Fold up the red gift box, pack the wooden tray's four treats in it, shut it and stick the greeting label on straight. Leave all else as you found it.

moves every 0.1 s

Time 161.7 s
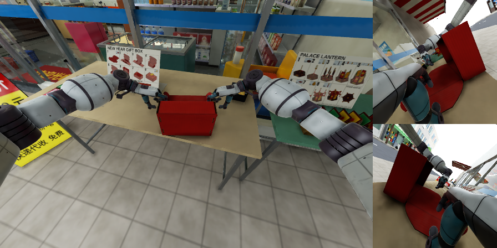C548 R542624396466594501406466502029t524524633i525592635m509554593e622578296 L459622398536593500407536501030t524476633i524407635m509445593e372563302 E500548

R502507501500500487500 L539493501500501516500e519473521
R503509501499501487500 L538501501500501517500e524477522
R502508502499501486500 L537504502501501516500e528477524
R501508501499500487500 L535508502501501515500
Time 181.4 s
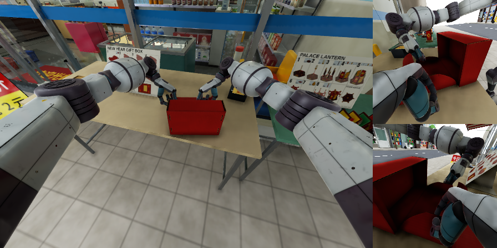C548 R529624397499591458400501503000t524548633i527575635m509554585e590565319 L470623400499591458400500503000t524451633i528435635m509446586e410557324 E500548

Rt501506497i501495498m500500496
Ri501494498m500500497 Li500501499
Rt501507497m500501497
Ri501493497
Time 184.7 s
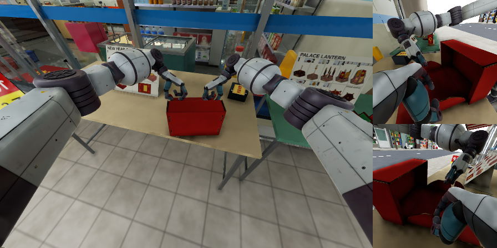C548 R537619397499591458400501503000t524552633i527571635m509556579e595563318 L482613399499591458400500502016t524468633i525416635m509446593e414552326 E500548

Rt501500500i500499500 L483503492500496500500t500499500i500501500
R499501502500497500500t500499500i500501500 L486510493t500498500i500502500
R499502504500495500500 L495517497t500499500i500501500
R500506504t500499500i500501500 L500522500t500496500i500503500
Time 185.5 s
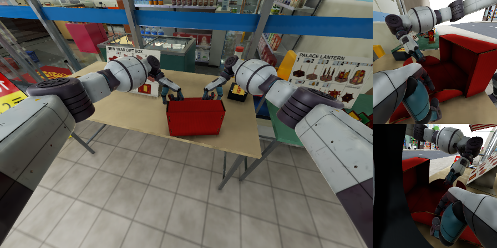C548 R537622399501591458400500499000t524546633i527576635m509555579e590563321 L478620398501591459400500499011t524465633i526420635m509446587e407556324 E500548

R500504502i500501500m500501510 Lt500496500
Rt500498500m500500510 Lt500497500i500502500
Rt500506500i500497500m499501511 Li500504500
Rt500506500i500499500m499500508 Lt500497500i500505500
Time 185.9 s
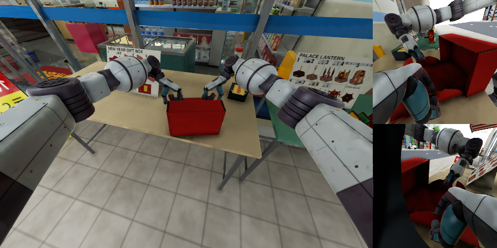C548 R537621399500591459400500498003t524542633i527577635m509553587e590563321 L478620398501592460400500499005t524461633i527425635m509447587e407556324 E500548

Ri499500500 Lt500497500i501505500
Rt500502500i500500499 Lt500496500i501505500
Rt500502500m500501504 Lt500496500i500505500
Lt500496500i500505500
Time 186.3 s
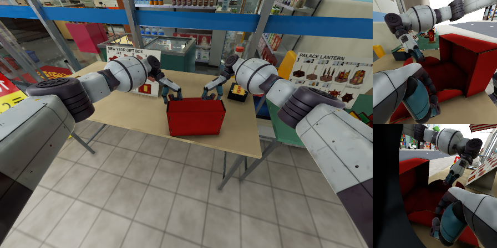C548 R537621399500591459400499499000t524547633i526579636m508553589e590563321 L478620398501592460400500499000t524457633i527431635m509447587e407556324 E500548

Rt500502500 Lt500496500
Rt500502501i500499500 Lt500500499i500501500
Lt501497498i501503498m500499504
Rt500503500 Lt501494496i501506496m500499500
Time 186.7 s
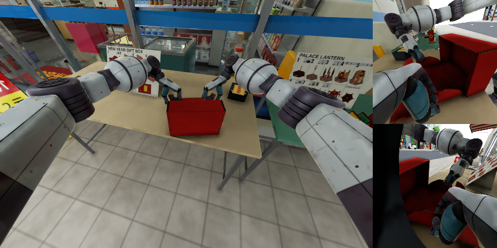C548 R537621399500591459400499498000t525549634i526579636m508553589e591563321 L478621398501592460400500499000t524455633i528434635m509446587e407556324 E500548

Rt500499499i501497499 Lt501491496i501508495m500499497
Rt500502497i501495497m500501501 Lm500500497
Rt501505496i502492496m500501498 Lt501491496m500500497
Rt501507496i502490496m500500496 Li501507497m500500497
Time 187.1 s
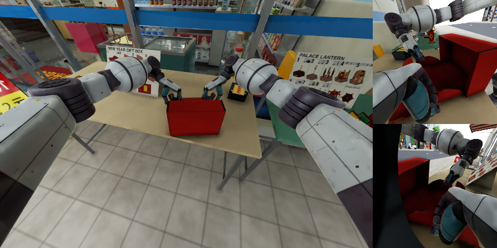C548 R537621399500591459400500498000t525553630i527576634m509554585e591563320 L478621398501591459400500499000t524454632i528435634m509445582e408557324 E500548

Ri501492497m500500497 Lm500500497
Rt500504499i500493498m500500497 Lm500499497
Rm500501497
Ri501495498m500501497
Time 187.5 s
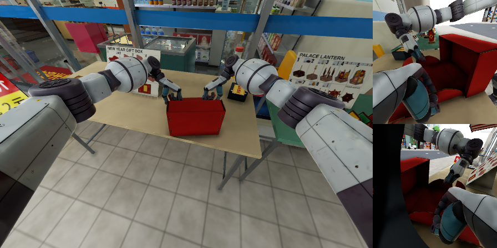C548 R537621399500591459400500498000t525553631i527573634m509555581e590563320 L478621398501591458400500499000t525454632i528435634m509444579e408557324 E500548

Rt501506498i501494498
Rm500501498
hold
hold
R503488505507499500500 L503489504506499501500e487486498
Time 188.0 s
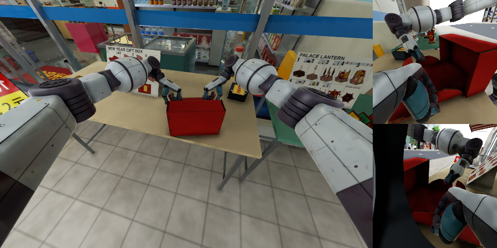C548 R537621399500591458400500499000t525553631i527573634m509556579e590563320 L478621398501591458400500499000t525454632i528435634m509444579e408557324 E500548

R506471508514499500500 L506472507514499501500e474475496
R509460506517500500500t500507496i501493497 L508462506517500500500e471473492
R509463501518500501500 L510464502518500500500i502509495e474477492
R510469501518500501500 L510468501518500500500
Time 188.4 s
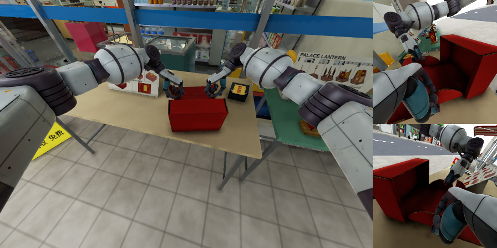C548 R540608402501598480400501498000t525554631i527573634m509556579e605557315 L481608401500598480400500498000t525453632i528434635m509444579e397547321 E500548

R510473500518500501500 L509473501518501500500
R510476498517501501500 L508476499517501500500
R510477496517501501500e536493477 L509476497517500500500
R510477494518500501500e534493476 L509477495518500500500e478482490
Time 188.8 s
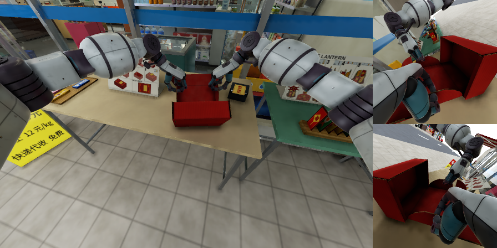C548 R544599402501600502400501499000t525554631i527573634m509556579e620554305 L485599401500600502400500499000t525453632i528435635m509444579e387540316 E500548

R509478492518500501500e533497474 L509479493518501500500
R509481491517500501500e531499473 L509480492517501500500
R510484491517500501500e530499472 L509483491517501500500
R510485490517500501500e529499471 L508486490517501500500
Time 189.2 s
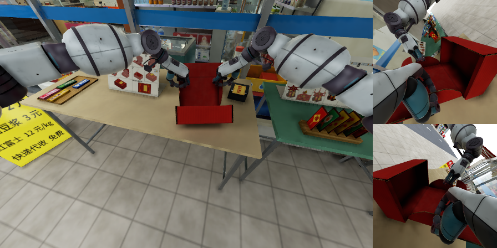C548 R548589399500595532400501499000t525554631i527573634m509556579e633552294 L489589399499595532400500499000t525453632i528435635m509444579e379533312 E500548

R509487488517500501500e527500471 L508486490517501500500
R509489487517500501500 L509489488517501500500
R509491487517500500500 L508490488517500500500
R509493487518500500500 L508493487517500500500
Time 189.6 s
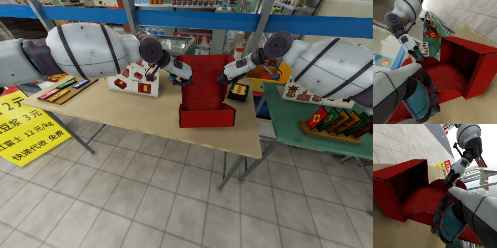C548 R552584395500583555400501500000t525554631i527573634m509556579e644553281 L493583396500583555400500500000t525453632i528435635m509444579e373529307 E500548

R508495486518500500500 L508495487517501500500
R509496486517500500500 L509497486517501500500
R509497486517500501500 L508497487518501500500
R508499485517500501500 L508499486518501500500
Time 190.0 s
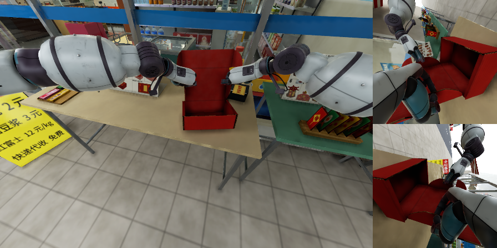C548 R555581390501566575400500501000t525554631i527573634m509556579e653554267 L497581391501567575400500501000t525453632i528435635m509444579e368533304 E500548

R507501483518500500500 L507501484518501500500
R504503477518500500500 L504503478518500500500e490534490
R501504473516500500500 L501503474517500500500
R499502481510500500500 L500502482511500500500
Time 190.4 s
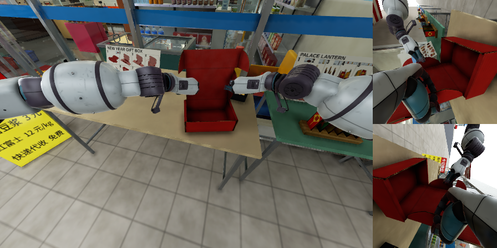C548 R557581381501545589400500501000t525554631i527573634m509556579e660555253 L499580382502546589400501501000t525453632i529435635m509444579e364546300 E500548

R499501493 L499501494
Re501495500
Lt500496499i501506496m500500499
Lt500498500i500504498
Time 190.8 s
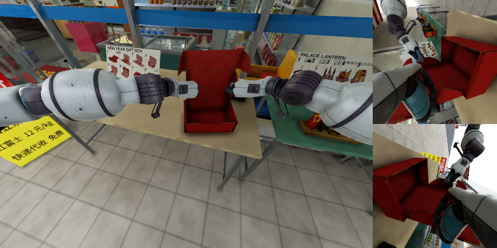C548 R557581379501543590400500501000t525554631i527573634m509556579e661554251 L498580381501542591400501501000t525453632i529435635m509444579e363549299 E500548

hold
hold
Rt501508496i501493498 L500499499
R500500500
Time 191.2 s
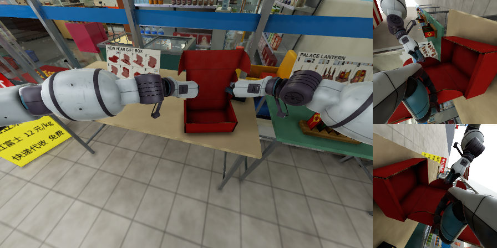C548 R557581380501543590400500501000t525554631i527573634m509556579e661554251 L498580381501542591400500501000t525454633i528435635m509444578e363549299 E500548

hold
hold
hold
Rt501509495i501493497 B500501500
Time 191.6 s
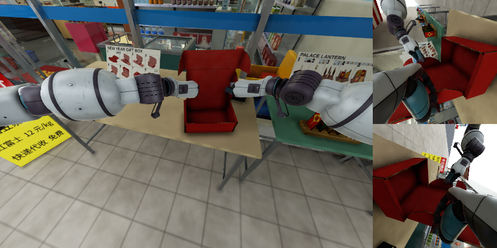C548 R557580379501543590400500501000t525554632i527573635m509556579e661554251 L498580380501542591400500501000t525454633i528435635m509444578e363549299 E500548

B500502500
B500504499
B501506498
B501508498
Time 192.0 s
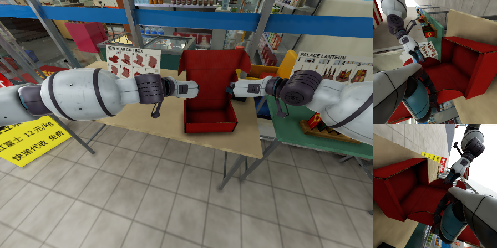C548 R557580379501543590400500501000t525554632i527573635m509556579e661554251 L498580380501542591400500501000t525454633i528435635m509444578e363549299 E500548

B501510498
B501512498
B501513498
B501515497
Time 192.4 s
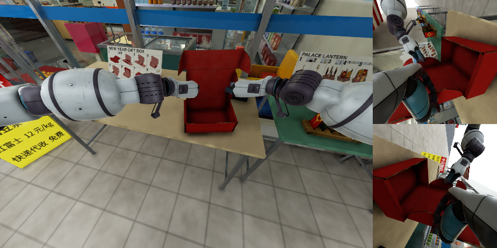C548 R557581379501543590400500501000t525554632i527573635m509556579e661554251 L498580380501542591400500501000t525454633i528435635m509444578e363549299 E500548

B502517497
B502518496
B502520496
B502521496
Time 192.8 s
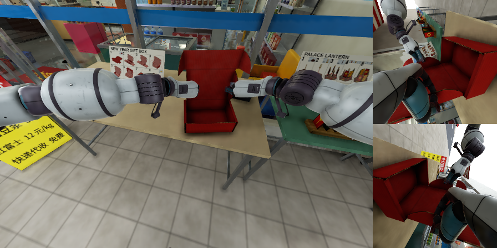C548 R557581379501543590400500501000t525554632i527573635m509556579e661554251 L498580380501542591400500501000t525454633i528435635m509444578e363549299 E500548

B502523496
B502524495
B503526495
B503527495
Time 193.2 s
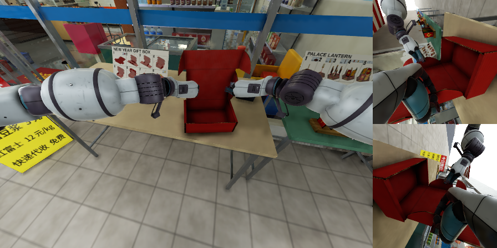C548 R557580379501543590400500501000t525554632i527573635m509556579e661554251 L498580380501542591400500501000t525454633i528435635m509444578e363549299 E500548

B503529495
B503530494
B503531494
B503532494
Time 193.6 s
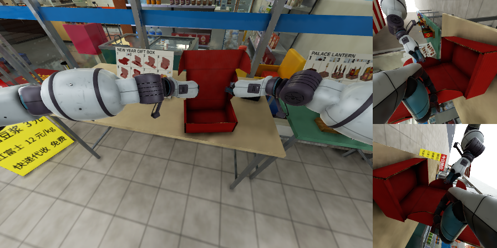C548 R557580379501543590400500501000t525554632i527573635m509556579e661554251 L498580380501542591400500501000t525454633i528435635m509444578e363549299 E500548

B503533494
B503534493
B504535493
B504536493
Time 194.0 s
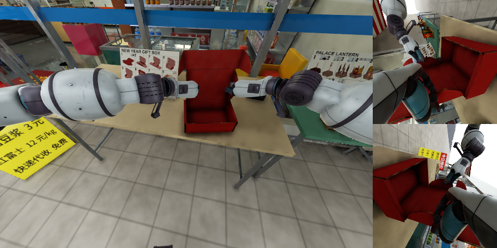C548 R557580379501543590400500501000t525554632i527573635m509556579e661554251 L498580380501542591400500501000t525454633i528435635m509444578e363549299 E500548

B504537493
B503538492
B504539492
B504539493
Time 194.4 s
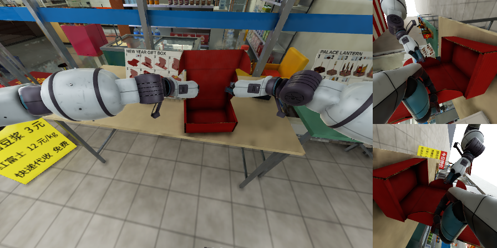C548 R557581379501543590400500501000t525554632i527573635m509556579e659554250 L498580380501542591400500501000t525454633i528435635m509444578e362549300 E500548

B504539493
B504540492
B504541492
B504541492
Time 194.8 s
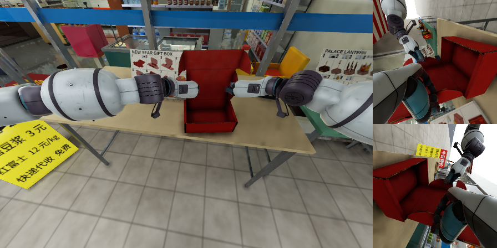C548 R557581379501543590400500501000t525554632i527573635m509556579e659554250 L498580380501542591400500501000t525454633i528435635m509444578e361549300 E500548

B504541492
B504541492
B504541492
Rt501510494 B504541492
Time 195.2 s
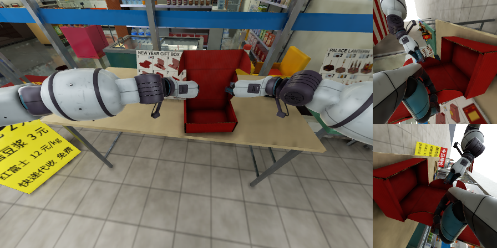C548 R557580379501543590400500501000t525554632i527573635m509556579e659554251 L498580380501542591400500501000t525454633i528435635m509444578e362549300 E500548

B504541492
B504541492
B504541492
B504541492
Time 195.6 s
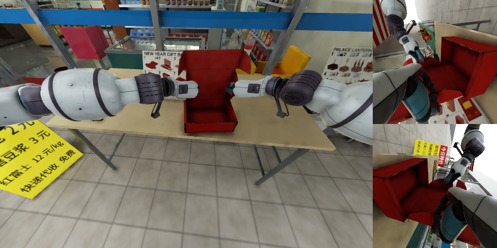C548 R557580379501543590400500501000t525554632i527573635m509556579e661554251 L498580380501542591400500501000t525454633i528435635m509444578e363549299 E500548

B504540492
B504539492
B504539493
B504539493
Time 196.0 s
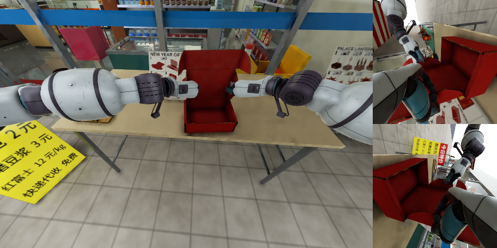C548 R557580379501543590400500501000t525554632i527573635m509556579e659554251 L498580380501542591400500501000t525454633i528435635m509444578e362549300 E500548

B504538493
Lt499498499i501505497 B504537493
B504536493
B503535493
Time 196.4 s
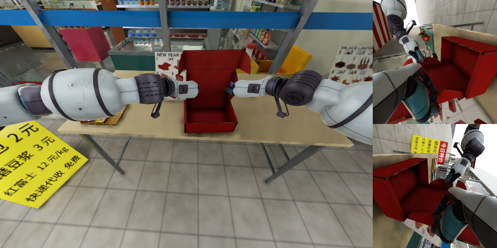C548 R557580379501543590400500501000t525554632i527573635m509556579e661554251 L498580380501542591400500501000t524454633i528435635m509444578e364549299 E500548

B503534493
B503533493
B503532494
B503531494
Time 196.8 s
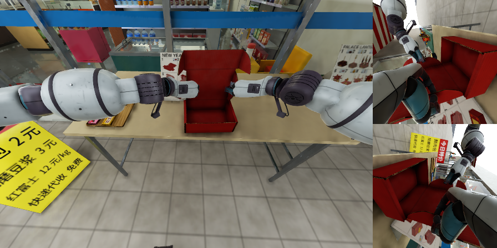C548 R557580379501543590400500501000t525554632i527573635m509556579e659554251 L498580380501542591400500501000t524455633i528435635m509444578e362549300 E500548

B503530494
B503529494
B503527495
B503525496
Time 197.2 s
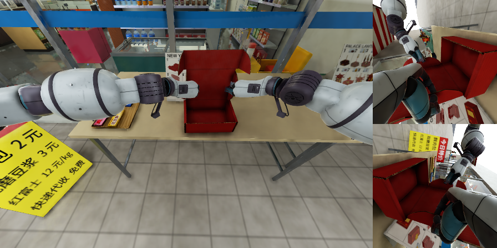C548 R557580379501543590400500501000t525554632i527573635m509556579e661554251 L498580380501542591400500501000t524455633i528435635m509444578e364549299 E500548

B502524496
B502523495
B502521495
B502520496
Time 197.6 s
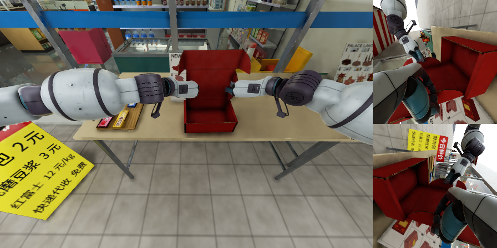C548 R557580379501543590400500501000t525554632i527573635m509556579e661554251 L498580380501542591400500501000t524455633i528435635m509444578e364549299 E500548

B502518497
B502516497
B501515497
B501513497
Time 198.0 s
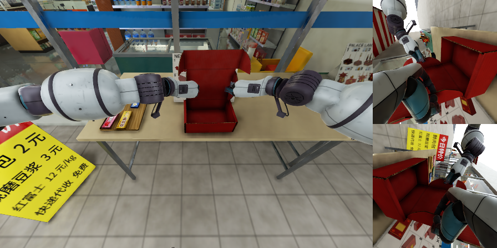C548 R557581379501543590400500501000t525554632i527573635m509556579e661554251 L498580380501542591400500501000t524455633i528435635m509444578e363549299 E500548

B501511498
B501509499
B501508499
B501506499
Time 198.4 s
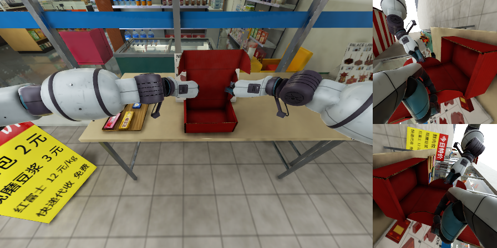C548 R557580379501543590400500501000t525554632i527573635m509556579e661554251 L498580380501542591400500501000t524455633i528435635m509444578e363549299 E500548

B500504499
B500503499
hold
hold
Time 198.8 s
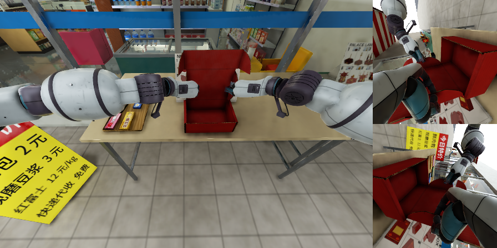C548 R557580379501543590400500501000t525554632i527573635m509556579e661554251 L498580380501542591400500501000t524455633i528435635m509444578e363549299 E500548

R500500500
hold
hold
R500507500 L500507500
R500514500 L500514500
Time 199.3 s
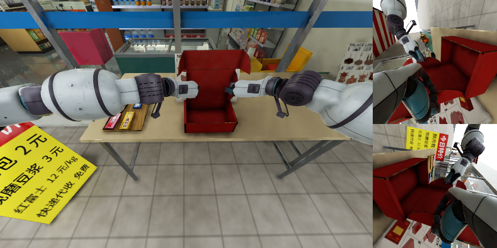C548 R557581379501543590400500501000t525554632i527573635m509556579e661555251 L498581381501542591400500501000t524455633i528435635m509444578e363549299 E500548

R500513500 L500513500
R499506500t502510493i501494498 L500506500
R497502499 L502502499
R496501499t502508495i501495498 L504501499i501503498
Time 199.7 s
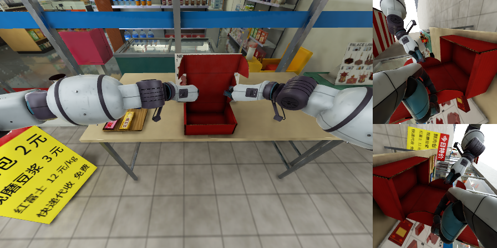C548 R556585379501543590400500501000t525554632i527573635m509556579e660556251 L499585380501542591400500501000t524455633i528435635m509444578e364552299 E500548

R496500500t500503498i500498499 L505500500t500499500i500501500
R497499500t500499500i500500499 L503500500t500501500i500499500
R498497495i500501500 L501497495
R499494487t500499500 L500494488t500501500i500499500
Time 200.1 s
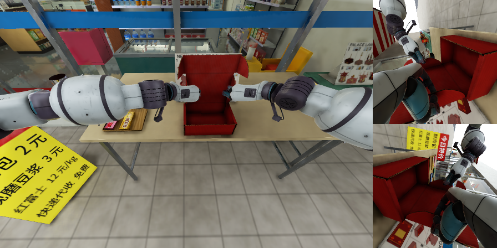C548 R555585378501543590400500501000t525553632i527574635m509556579e660557251 L500584379501543590400500501000t524456633i528434635m509444578e365552299 E500548

R500488474t500499500i500501500 L500487475t500501500i500499500
R500485466498500500500t500497500i500503500 L500485466498500500500t500503500i499497500e493490495
R501494477490500500500t499489501i499507499m500499504 L499495476490500500500t500507500i499491500m500501504e495480499
R502508495480500500500t499487501i499507500m500500507 L498509494480499500500t500508500i498489500m500502508
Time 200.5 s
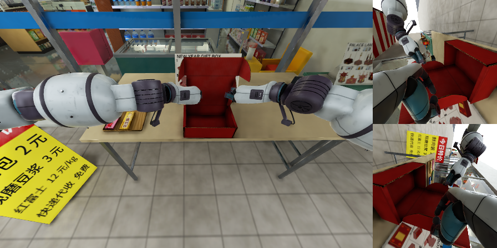C548 R555581368501545589400500501000t525551632i527576635m509556579e663552245 L500580369502545589400501502000t524458633i527432635m509444578e362548298 E500548

R502518507473499500500i499504500m500500507 L498518506473499500500t500505500m500501511
R501521509470499500500t500495500i500500501m500500507 L498521508470499500500t500501500m500500509
R500520507469499500500i500498500m500499506 L498520506469500500500t500498500m499499506
R501519505469500500500t500499500i500497500m500499506 L497519504469500500500
